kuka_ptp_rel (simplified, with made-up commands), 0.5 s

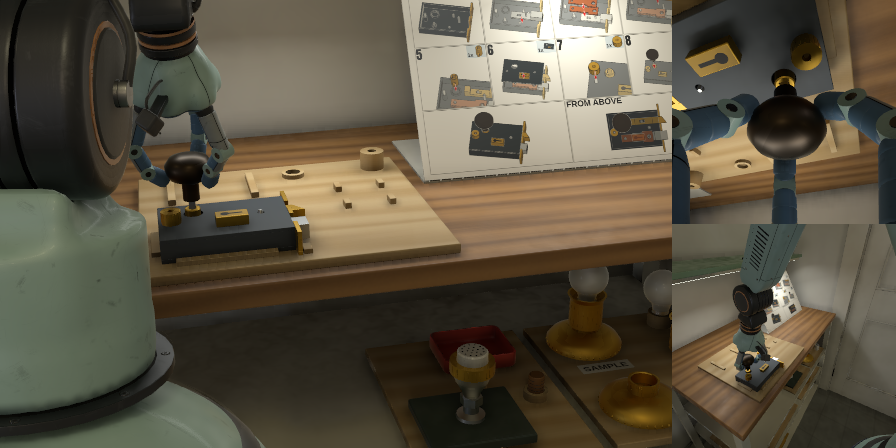R joints -5 19 124 -5 14 -48, 448 40 94, 28 2 -96, 50 85 16, 45, tips 0 -28 146, 27 16 146, -27 16 146. Torso joints 274. Base. Camera -511 -247 424, 92 12 -38, 12 -99 -3

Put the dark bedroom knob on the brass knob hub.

PTP_REL {A1 0.02, A2 1.34, A3 0.16, A4 -0.90, A5 -1.48, A6 1.12}
GRIP(30.1)
